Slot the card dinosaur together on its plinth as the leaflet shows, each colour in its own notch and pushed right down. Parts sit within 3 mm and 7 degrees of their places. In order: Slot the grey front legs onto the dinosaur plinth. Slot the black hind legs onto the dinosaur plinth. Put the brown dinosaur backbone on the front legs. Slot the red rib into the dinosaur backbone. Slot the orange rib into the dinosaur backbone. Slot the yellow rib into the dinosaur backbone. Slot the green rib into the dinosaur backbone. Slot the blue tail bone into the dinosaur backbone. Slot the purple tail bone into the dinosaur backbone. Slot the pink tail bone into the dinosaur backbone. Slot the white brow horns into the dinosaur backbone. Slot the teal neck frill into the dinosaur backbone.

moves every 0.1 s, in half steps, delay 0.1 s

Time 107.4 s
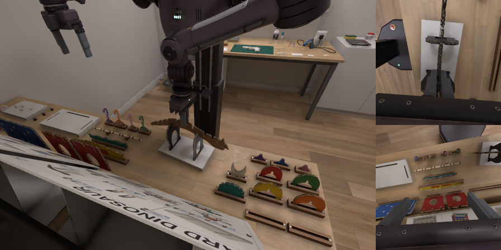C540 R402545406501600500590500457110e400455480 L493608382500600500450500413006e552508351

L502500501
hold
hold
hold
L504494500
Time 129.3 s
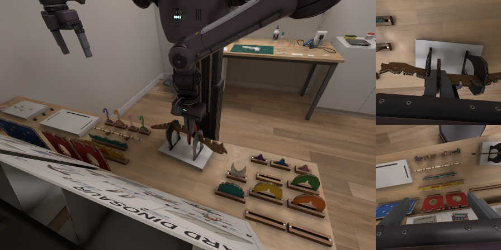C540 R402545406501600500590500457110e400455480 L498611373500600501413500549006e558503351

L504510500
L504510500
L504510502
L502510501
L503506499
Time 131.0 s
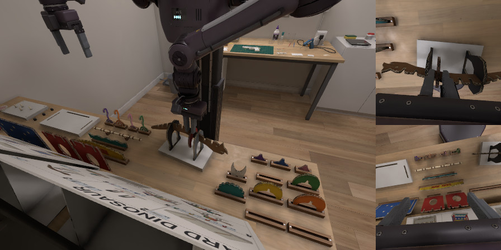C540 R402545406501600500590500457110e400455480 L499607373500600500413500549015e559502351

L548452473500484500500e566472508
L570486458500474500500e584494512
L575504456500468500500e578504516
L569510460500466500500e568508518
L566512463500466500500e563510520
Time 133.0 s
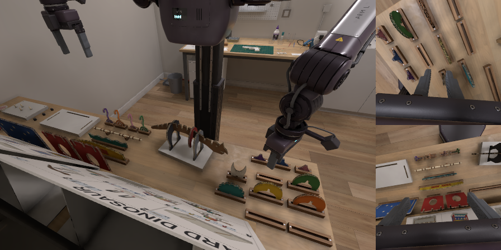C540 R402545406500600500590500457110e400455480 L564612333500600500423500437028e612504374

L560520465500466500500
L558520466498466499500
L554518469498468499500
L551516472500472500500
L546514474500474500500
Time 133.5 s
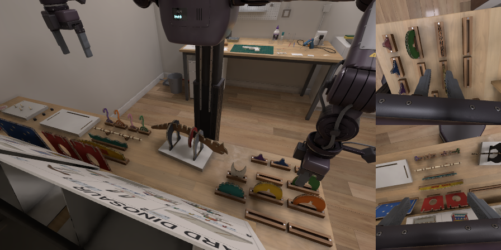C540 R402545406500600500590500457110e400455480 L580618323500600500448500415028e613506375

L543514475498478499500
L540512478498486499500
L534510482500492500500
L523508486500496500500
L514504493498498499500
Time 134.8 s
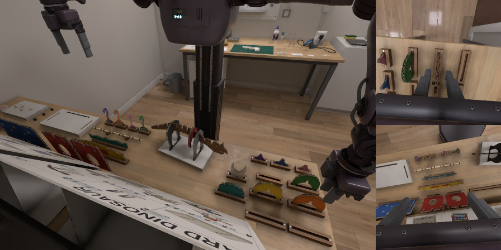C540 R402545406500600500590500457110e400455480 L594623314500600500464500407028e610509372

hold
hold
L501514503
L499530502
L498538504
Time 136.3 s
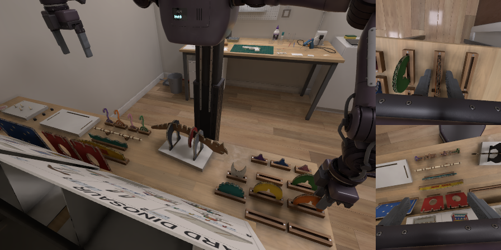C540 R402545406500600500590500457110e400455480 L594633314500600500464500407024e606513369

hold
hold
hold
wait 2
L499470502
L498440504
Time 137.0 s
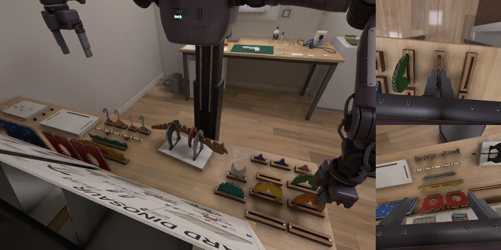C540 R402545406500600500590500457110e400455480 L594632314500600500464500407006e606513369

L492416510500506500500
L483404515500512500500
L467410523500522500500
L452426532503532499500
L441440536503538499500
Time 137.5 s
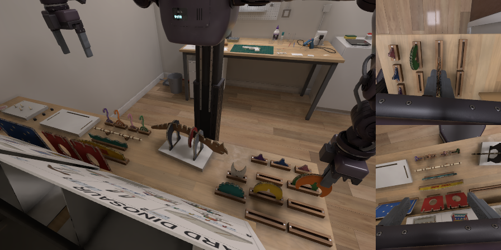C540 R403545406500600500590500457110e400455480 L588610318500600499453499412006e615506377

L435450540502538501500
L432460543500536500500
L431464545500536500500
L430470547500538500500
L426474547502538501500
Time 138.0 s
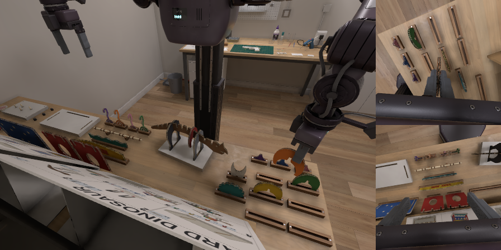C540 R402545406500600500590500457110e400455479 L570598328500600500425500434006e617504380

L426478547502536501500
L426480547500536500500e478488475
L426484547500536500500e474488469
L426486547502536501500e469488465
L427488550502536501500e459490463
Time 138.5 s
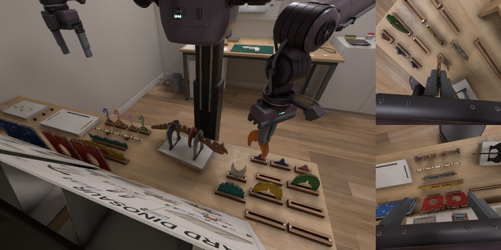C540 R402545406500600500590500457110e400455479 L550593341500600500406500465006e612502374

L426488547500536500500e458488461
L426490547500536500500e448490459
L425492549501536503500e439486459
L425494549499538502500e435476459
L426492547500538500500e428474459
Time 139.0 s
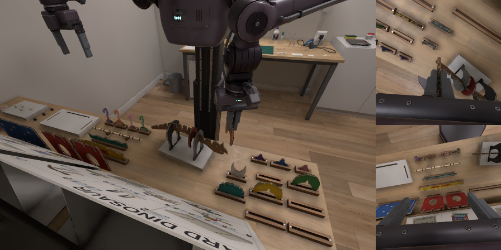C540 R402545406500600500590500457110e400456480 L529590354500600500400500499006e600499364

L428494548500536500500e422484463
L428498548500536500500e418488468
L426498547502536501500
L426498547502536501500
L429498546499532502500e409482485
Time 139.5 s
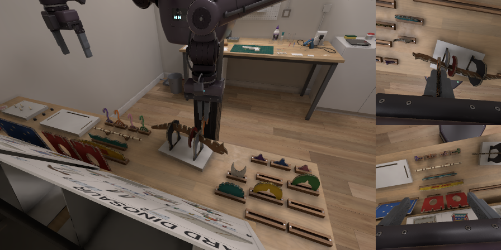C540 R402545406500600500590500457110e400455480 L508589366501600500406501534006e578494354

L434500544499524502500e414476492
L448500537500514500500e430488496
L463500526500506500500e451500499
L481500514e477502499
hold
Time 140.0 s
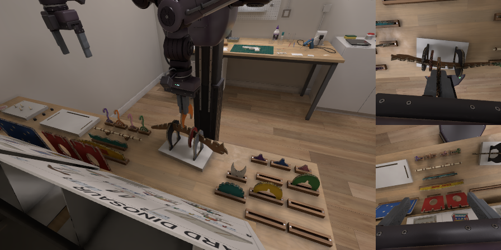C540 R402545406501600500590500457110e400455480 L493590376501600500413501549006e557491352

hold
hold
hold
hold
hold
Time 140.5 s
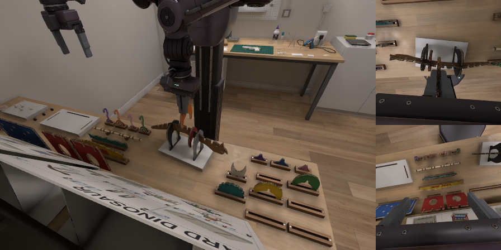C540 R402545406500600500590500457110e400455480 L493590376500600500413500549006e556491352

L504500500
hold
hold
hold
hold
L504516502
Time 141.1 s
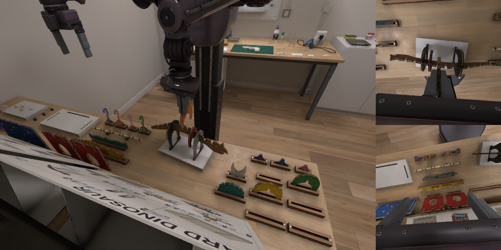C540 R402545406501600500590500457110e400455480 L493590376500600500413500549006e556491352

L504536502
L502552501
L502560501
L503556499
L504546502
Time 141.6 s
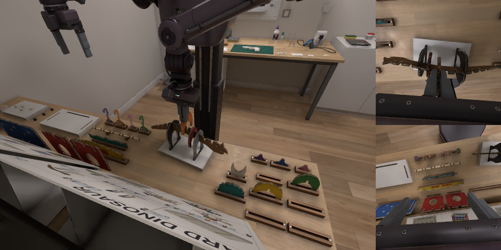C540 R402545406501600500590500457110e400455480 L493601376501600500413501549006e554498352

L504524502
L502506501
hold
hold
hold
L504502502
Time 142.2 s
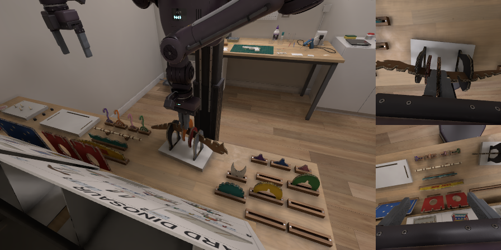C540 R402545406501600500590500457110e400455480 L493607376500600500413501549006e552501351

L503506503
L501506503
L501504503
L502506501
L502508501
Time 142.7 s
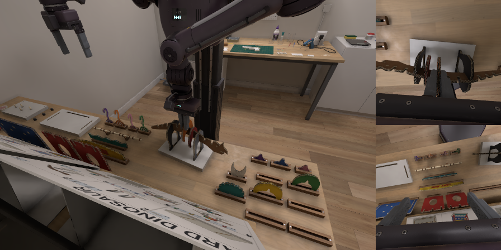C540 R402545406501600500590500457110e400455480 L493609376500600500413500549006e552502351

L504508502
L504510502
L503510499
L502510501
L504510502
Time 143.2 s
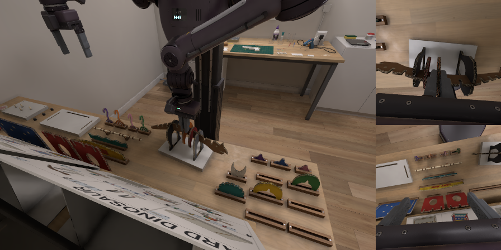C540 R402545406501600500590500457110e400455480 L493611376501600500413501549006e551504351

L504510502
L502506501
L502502501
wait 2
L502500501499500502510
L502500501499500502509
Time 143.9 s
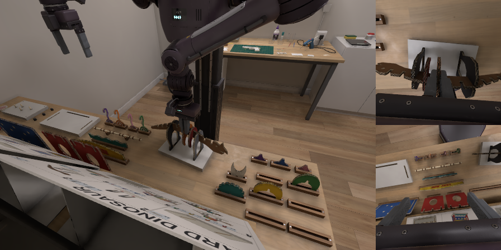C540 R402545406501600500590499457110e400455480 L493613376500600500413500549006e551505351

hold
hold
hold
hold
L504484502e498486499
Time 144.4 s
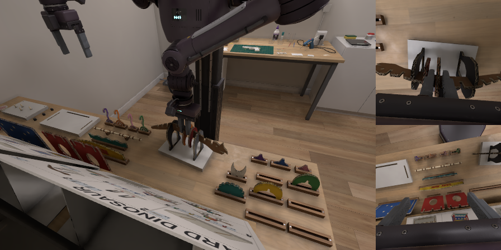C540 R402545406501600500590500457110e400455480 L493614376500600500413500549015e551506351

L504458502e502470501
L505430498
L511410494
L529424484501490498513
L550466469501476498500
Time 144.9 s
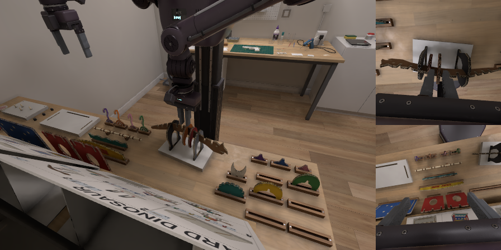C540 R402545406501600500590499457110e400456480 L494599375499600499413500549015e556496352

L562498461502466501500
L560512460502464501500
L554514464500464500500e555506508
L553516466498462499500e550508510
L551516467498462499500e547508511
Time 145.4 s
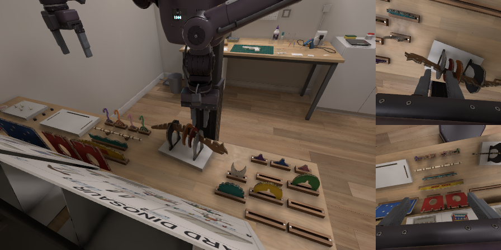C540 R402545406500600500590500457110e400455480 L508597365500600500402499521028e574496353

L553518468500464500500
L552516465500464500500
L552518465500462500500
L551520467500462500500
L551520467500464500500
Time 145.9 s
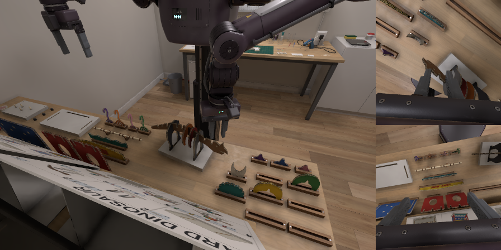C540 R402545406501600500590499457110e400455480 L522602355500600500401500485028e588499358

L551520467498464499500
L551520467498462499500
L548522468500464500500
L548522468500464500500
L550520469500462500500
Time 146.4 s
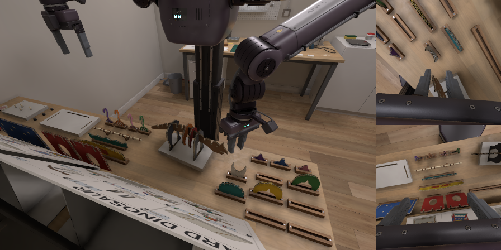C540 R402545406501600500590500457110e400455480 L536608346500600500413500451028e598503363

L550520469500462500500
L549522466500464500500
L549522466498464499500
L546520469498464499500
L544520473500466500500
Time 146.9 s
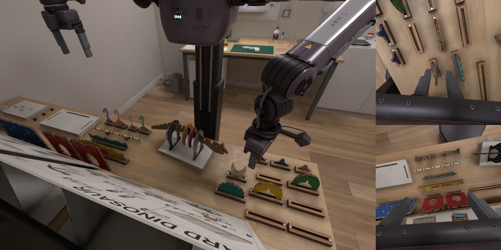C540 R402545406500600500590500457110e400455480 L550615336500600500436500423028e604505367

L541518474500470500500
L536516476498474499500
L533514479498478499500
L533514479500482500500
L529514482500488500500
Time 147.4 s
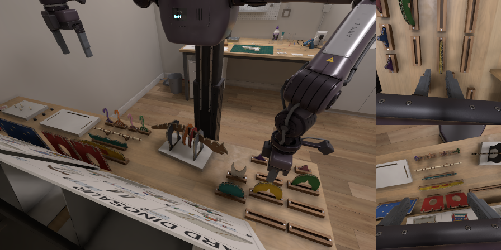C540 R402545406500600500590500457110e400455480 L561620328500600500459500409028e606508369

L523510486
L514506493
L505500498500500500500
hold
hold
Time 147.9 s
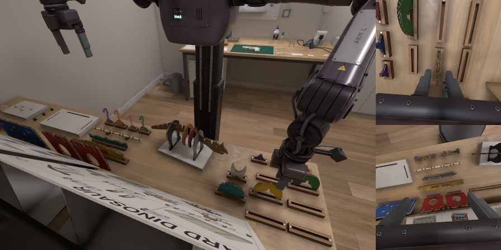C540 R402545406500600500590500457110e400455480 L566623325500600500464500407028e606509369

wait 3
L498498504
hold
L498498504
hold
hold
L501514503
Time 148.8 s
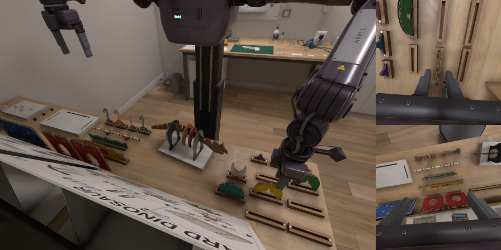C540 R402545406500600500590500457110e400455480 L566623325500600500464500407028e606509369

L500530504
L499540502
L499540502
L501528503
L501512503
